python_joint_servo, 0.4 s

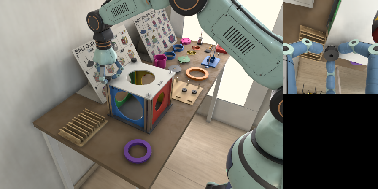R joints 1 42 67 0 63 -170, 610 -9 202, -1 0 -100, -98 18 0, 32, tips 0 -24 133, 20 12 133, -21 11 133. Torso joints 280. Base. Camera 101 562 690, 41 -68 -60, -86 -51 0
arm.servo_j([0.015, 0.739, 1.175, 0.002, 1.100, -2.976])
arm.gripper.move(0.032)
arm.move_thumb(0.000, -0.024, 0.133)
arm.move_index(0.020, 0.012, 0.133)
arm.move_middle(-0.021, 0.011, 0.133)
torso.move(0.280)
base.move(0.000, 0.000, 0.000)

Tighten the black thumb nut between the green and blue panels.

arm.servo_j([0.016, 0.738, 1.182, 0.002, 1.094, -2.879])
arm.gripper.move(0.021)
arm.move_thumb(0.000, -0.018, 0.133)
arm.move_index(0.016, 0.010, 0.133)
arm.move_middle(-0.016, 0.009, 0.133)
